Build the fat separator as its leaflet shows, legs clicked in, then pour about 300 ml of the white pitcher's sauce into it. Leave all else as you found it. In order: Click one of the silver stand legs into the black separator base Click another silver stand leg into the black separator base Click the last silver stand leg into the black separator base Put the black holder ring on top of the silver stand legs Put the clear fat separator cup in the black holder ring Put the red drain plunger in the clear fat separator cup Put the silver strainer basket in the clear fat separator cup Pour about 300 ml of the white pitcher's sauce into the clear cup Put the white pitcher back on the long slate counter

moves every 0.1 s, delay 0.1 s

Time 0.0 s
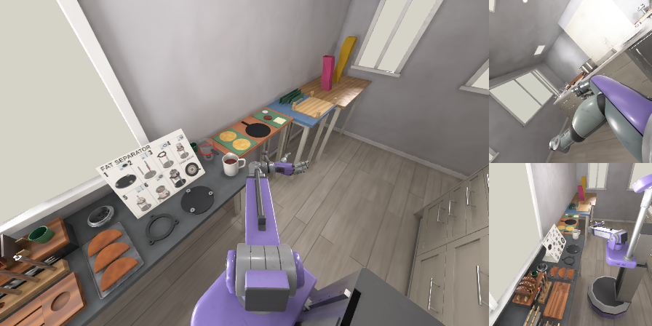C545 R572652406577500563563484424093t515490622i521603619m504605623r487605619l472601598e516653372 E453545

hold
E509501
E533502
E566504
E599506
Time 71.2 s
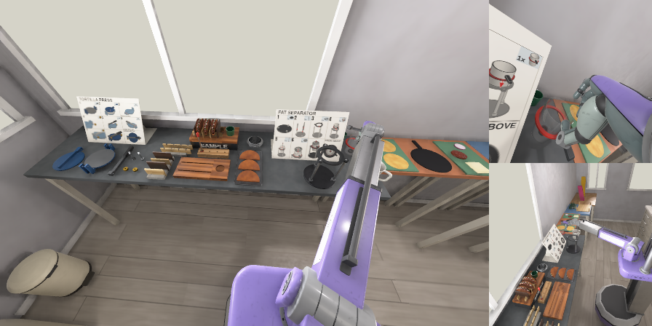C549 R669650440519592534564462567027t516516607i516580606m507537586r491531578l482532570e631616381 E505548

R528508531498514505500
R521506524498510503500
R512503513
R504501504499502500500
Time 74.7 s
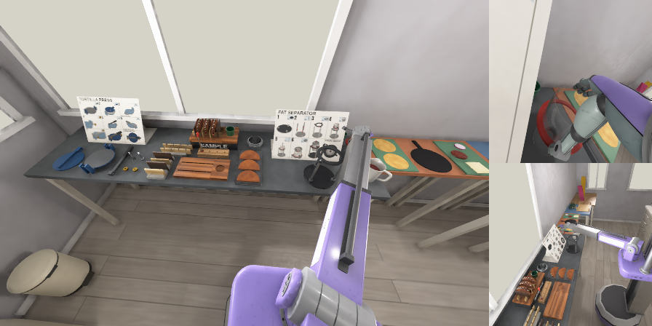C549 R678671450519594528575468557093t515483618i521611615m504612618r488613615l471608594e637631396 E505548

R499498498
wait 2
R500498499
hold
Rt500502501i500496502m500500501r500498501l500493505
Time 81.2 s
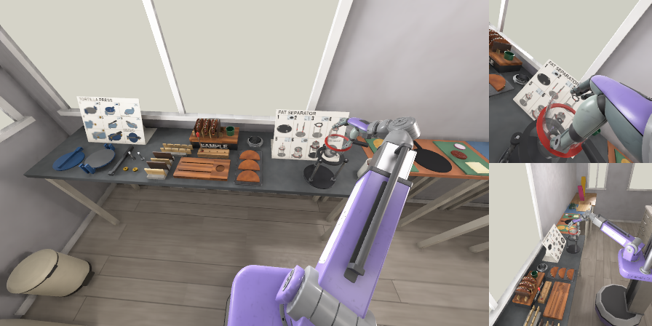C549 R612625395474593526481468593093t515491622i521599621m504606623r488605619l471596601e619595338 E505548

R499527499t499523502i499496501m501491501r500495502
R500528499
R500526499
R500523499
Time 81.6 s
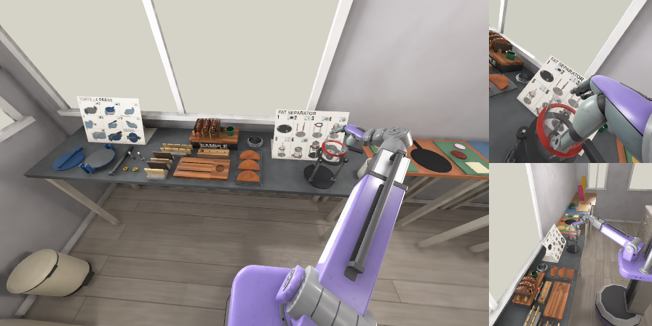C549 R609632396472592527483468593093t515492622i521599621m504606622r487605620l471596601e616601338 E505548

R500517499
R500511499
R500508499
R500507499
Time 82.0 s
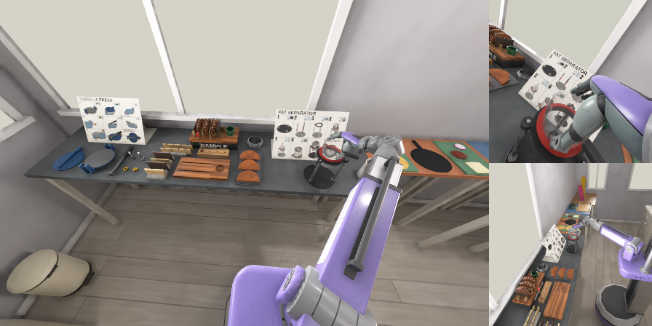C549 R609639396472592527483468593093t515492622i521599621m504606622r487605620l471596601e616606338 E505548

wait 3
Rt500523502i500496501m500490502
hold
hold
Rt500511502i500498501m500495501r501498501
R500500500t500499500i499500500m501500500r500499500
Ri500501500m500500499r500501500l500501500
R500498500m500501499l500501499
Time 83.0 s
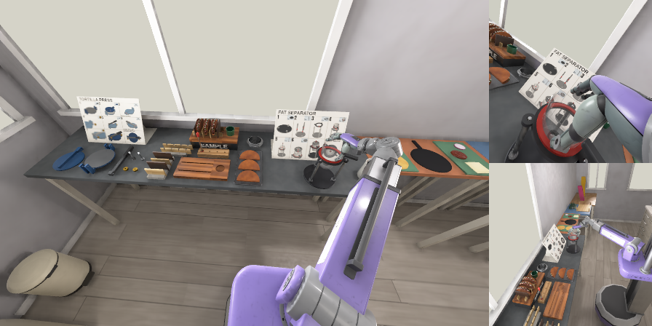C549 R611644395472592527482468593093t515490622i521600620m504607622r487606619l471597601e619611337 E505548

R500490499t499500500i500501500m500501499r500501499l500502499
R500479499t500499500m500502499r500503498l500503498
R500468499t500495497i500505498m500505497r500505497l500504498
R500464500t500491495i500510495m500507495r500507495l500509494
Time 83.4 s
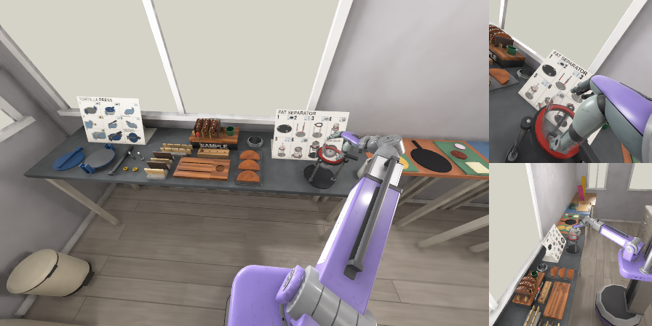C549 R610635396473592527483468593093t515489622i521601620m504609621r487608619l471599600e616601338 E505548

R500468500t501489494i500508495m500509493r500509494l500512491
R500475500t499492496i500511493m500507495r500508494
R499486499m500503498r500504497
Rt500499499i500505496l500503497
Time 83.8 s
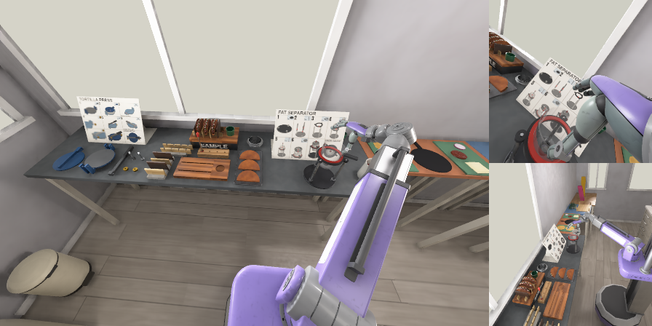C549 R611627395472592526482468593093t515478616i521613614m504619614r487618612l471611591e619596338 E505548

Rm500499501l500501499
Rl500501499
hold
Ri500499501
Rt501502502i501497503m501498501r500493503l500499501
Rt503506504i502491506m502494504r500467507l500487509
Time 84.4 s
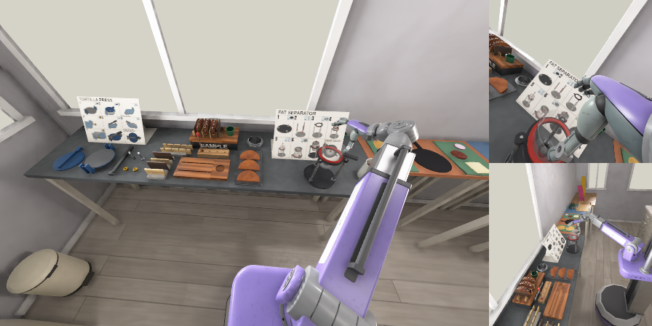C549 R611627395472592527482468593093t514478616i521616611m504618615r487618612l471613590e619596338 E505548

Rt501510506i502490507m502490507r502430491l504452513
Rt498510505i501489506m502490507r503427471l508429494
Rt500507503i501495503m501493504r503447461l509436476
hold
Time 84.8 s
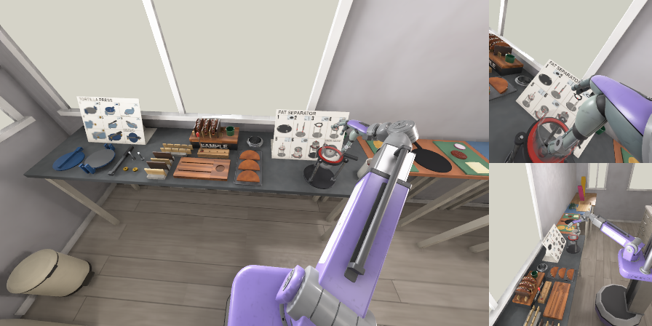C549 R611627395472592527482468593093t515488622i523604619m506608622r489544599l477555599e619596337 E505548

Rt501501500r501494491l504488481
Rm500499500r501499497l502498494
R493500501501499499500t499503500i500497501m500496500r501500497l502499494
R478502505503499498500t499507500i500494502m500493500
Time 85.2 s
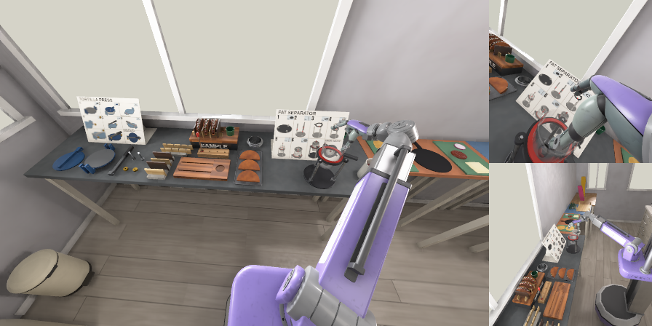C549 R611627395472592527482468593093t516490622i524604619m506605623r491532581l481533574e619596338 E505548

R462504509506499497500t499510500i500491503m500490500
R450505511508499496500t500511500i500490503m500489500
R443506512508499496500t500510500i500489502m500489500
R442506513507499497500t500511500i500489501m500489500l501500500
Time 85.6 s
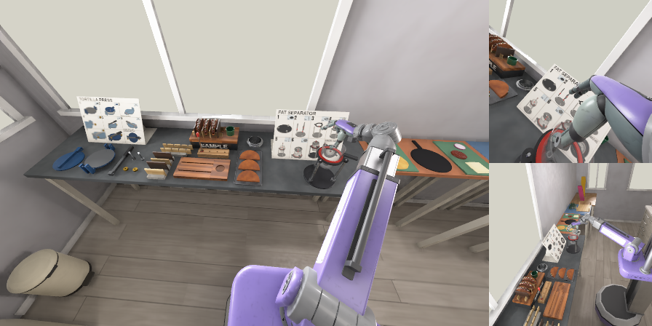C549 R593625401476591534480461590077t515501622i524593622m506594623r492532578l481533571e599597339 E505548

R442506514506499497500t500510500i500489501m500489500
R442506514504498498500t500508500i500489500m500488500
R442506514503498498500t500506500i500495500m500495500
R442506515t500505500i500498500m500495500
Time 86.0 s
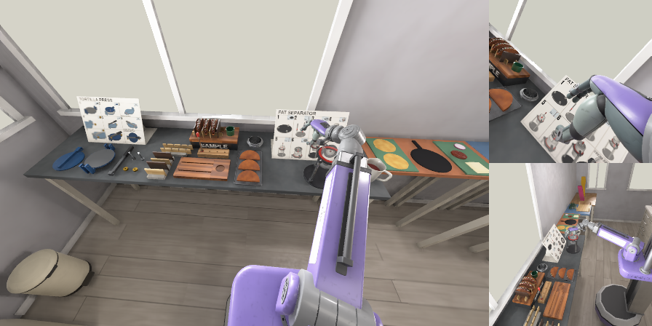C549 R571631405479590539475456586052t515512622i524579623m506580623r492532578l482533571e582604340 E505548

R442505515501498499500t500506500i500497500m500497500
R442505515500498499500t500499500i500496500m500496500l501500499
R443505514499498499500t500497500i500499500m500499500l501500500
R442505514500498499500t500499500i500499500
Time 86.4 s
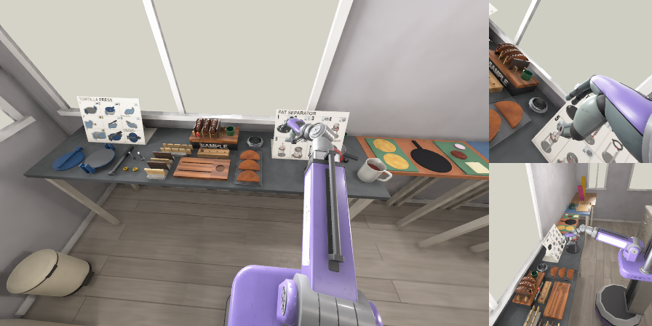C549 R548634411480590539472456586044t515516622i524576623m506576623r492532578l482532570e563606345 E505548

R442506515500498499500m500499500
R442506515500498499500t500507498i500496499m500496499r500499499l500500499
R443506515501498499500t500502500i500500499m501500500r499500500l500500501
R442505514501498499500t500502500i500501500m500501500
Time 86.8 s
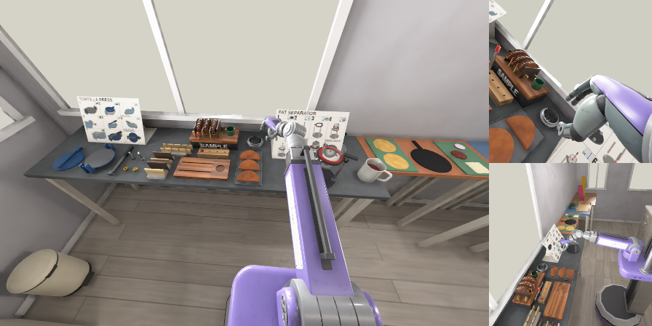C549 R524637417481590538469458585041t515518622i524574623m506574623r492531578l482532570e545608351 E505548

R442505514501497499500l500500501
R443505515
R443506515501498500500
R443506515502498501500
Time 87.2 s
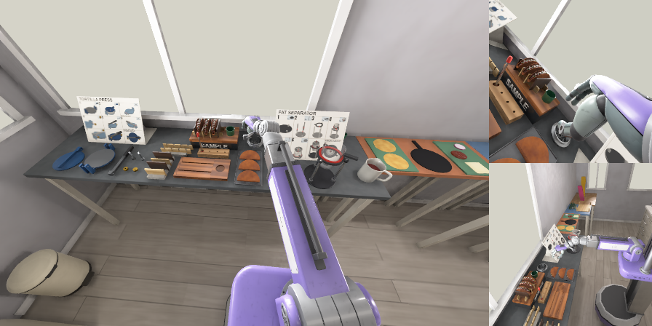C549 R500639423481590538466457584042t515519622i524576623m506576623r491532578l481532571e525610358 E505548

R444505514501498500500
R444505515499498500500
R444505515496498499500
R443505516494498498500
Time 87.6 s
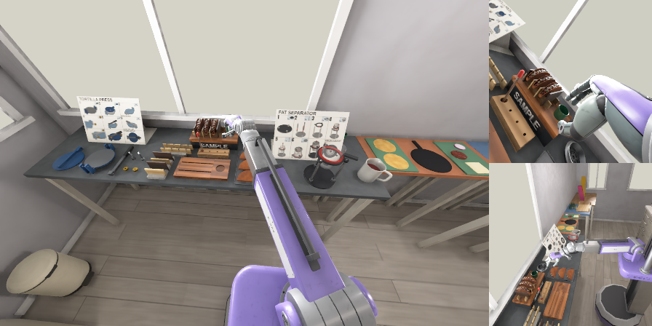C549 R477642428481591537463458583042t515519622i524576623m506576623r491532578l481532571e506611366 E505548

R443504516491498496500
R442504516487498494500
R444504516484499492500
R447504516483499491500
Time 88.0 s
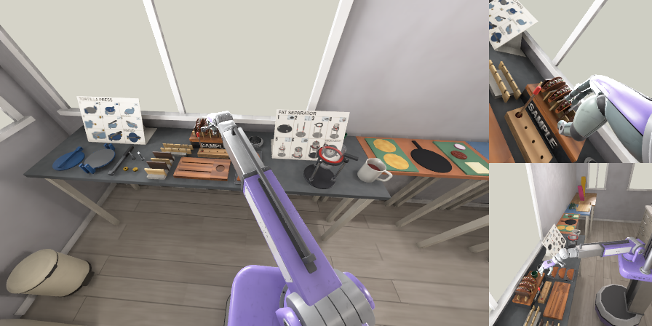C549 R453645434487597523459474587042t515519622i524576623m506576623r491532578l481532571e483606380 E505548

R452503514484499491500
R461501511486499493500
R475500507491499495500
hold
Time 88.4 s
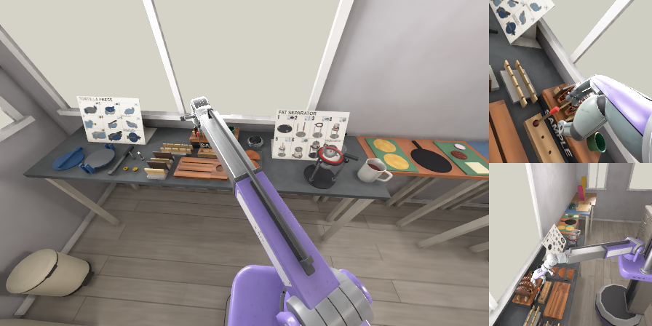C549 R435647439499600502456498590042t515519622i524576623m506576623r491532578l481532571e464600394 E505548

R498498500499500499500
hold
hold
hold
